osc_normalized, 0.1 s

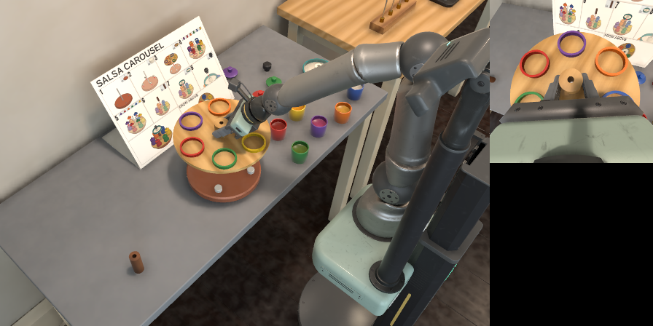R 490 166 201, 65 25 -72, 36 -93 0, 39. Base. Camera -180 816 1203, 42 -47 -78, -74 -67 0

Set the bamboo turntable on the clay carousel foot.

[0.001, -0.003, -0.028, 0.000, 0.000, 0.000, 0.52, 0.000, 0.000, 0.000]
